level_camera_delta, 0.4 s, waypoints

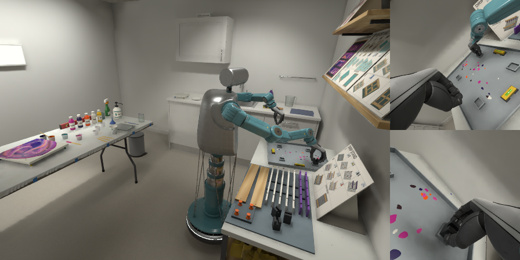R 874 692 1279, 1 100 0, 97 -1 -26, 31, tips 15 24 125, 21 71 126, 4 71 126. L 685 527 1579, 0 100 0, -93 0 37, 0, tips 14 -42 123, 21 -50 125, 4 -49 124. Base. Camera 738, 1 36 93, 100 -3 0

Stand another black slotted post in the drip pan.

R500500500500500500511t500493500i500505500m500505500 L500499500t502489496i499509496m500503499 B499500500
